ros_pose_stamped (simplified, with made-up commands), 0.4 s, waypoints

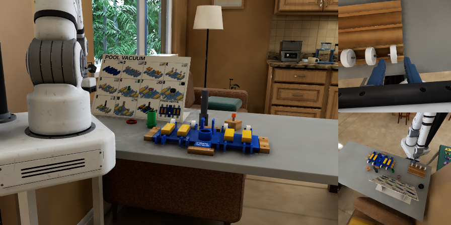R 171 286 908, 1 0 -100, 72 -69 1, 36. Base. Camera -60 -752 1169, 48 84 -24, 87 -49 2
pose: {position: {x: 0.1709, y: 0.2859, z: 0.9083}, orientation: {x: 0.919, y: 0.393, z: 0.004, w: 0.002}}
gripper: {position: 0.0358}
base: {forward: 0.0000, left: 0.0000, turn_left: 0.000}

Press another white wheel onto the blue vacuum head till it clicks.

pose: {position: {x: 0.1700, y: 0.2874, z: 0.9059}, orientation: {x: 0.919, y: 0.394, z: 0.001, w: -0.002}}
base: {forward: 0.0001, left: 0.0000, turn_left: 0.000}
